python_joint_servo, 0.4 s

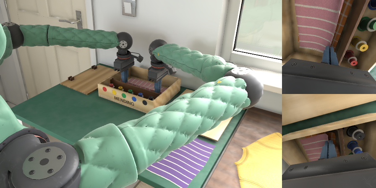R joints 97 27 -100 89 -84 83 -29, 848 -50 45, 1 0 -100, -100 0 -1, 2. L joints 95 37 -98 92 94 -85 -35, 850 142 45, 1 0 -100, -100 0 -1, 2. Torso joints 488. Base. Camera -142 -595 671, 73 47 -50, 54 -84 0
right.servo_j([1.698, 0.477, -1.750, 1.557, -1.473, 1.452, -0.504])
right.gripper.move(0.002)
left.servo_j([1.665, 0.642, -1.705, 1.612, 1.633, -1.475, -0.608])
left.gripper.move(0.002)
torso.move(0.488)
base.move(0.000, 0.000, 0.000)

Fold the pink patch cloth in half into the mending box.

right.servo_j([1.691, 0.479, -1.744, 1.560, -1.471, 1.459, -0.503])
right.gripper.move(0.001)
left.servo_j([1.663, 0.641, -1.705, 1.612, 1.638, -1.479, -0.607])
left.gripper.move(0.004)
torso.move(0.489)
